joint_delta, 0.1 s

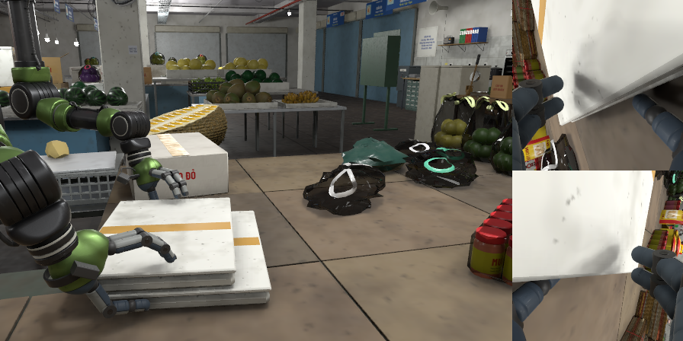R joints 61 -7 94 19 -84 -84, 389 -463 61, 81 30 -51, 46 20 86, 66, tips 0 -43 145, 12 40 147, -12 40 147. L joints -39 -7 94 5 -69 -16, 437 -112 58, 51 -68 -52, -30 42 -86, 66, tips 0 43 145, 12 -41 147, -12 -41 147. Torso joints 621. Camera 416 -1054 380, 22 94 -25, 97 -23 0

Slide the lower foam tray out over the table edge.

R593436556507463412485t500506500i500500500m500500500 L498452541524510446496t500496501i500501500m500501500
